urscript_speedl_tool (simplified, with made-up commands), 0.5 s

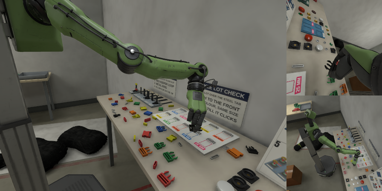R 205 288 486, -10 99 2, -16 0 -99, 18, tips 17 23 124, 16 68 125, 7 45 63, -10 43 55. Base. Camera 439, 0 32 95, 100 -1 0

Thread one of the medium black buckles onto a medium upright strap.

speedl(in_tool([0.001, 0.000, 0.000, 0.00, 0.00, -0.02]), a=5)
rq_move(246)
set_thumb([0.000, 0.000, 0.000])
set_index([0.000, 0.000, 0.000])
set_middle([0.000, 0.000, 0.000])
set_ring([0.000, 0.000, 0.000])
set_base([0.000, 0.000, 0.000])
